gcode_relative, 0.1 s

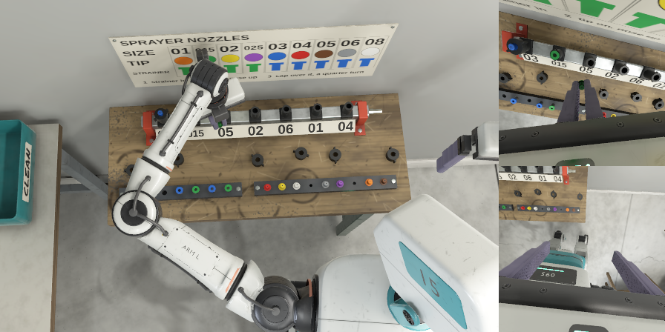R 300 -100 494, 0 0 -100, 0 -100 0, 128. L 473 392 148, -1 -1 -100, 46 -89 0, 11. Base. Camera 46 279 1399, 25 2 -97, 6 -100 -1

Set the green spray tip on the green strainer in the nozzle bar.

T2 G91 G1 X9.8 Y18.3 Z0.6 A0.0 B0.0 C0.0 S7.3
